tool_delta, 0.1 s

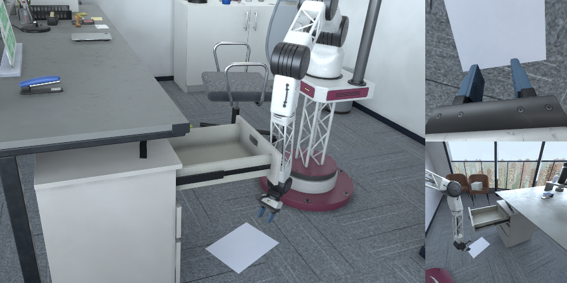R 315 1172 1536, -32 89 -32, -71 0 71, 44. Camera 1273, 2 45 89, 100 -5 0

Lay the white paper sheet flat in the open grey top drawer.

R499501546500500500500
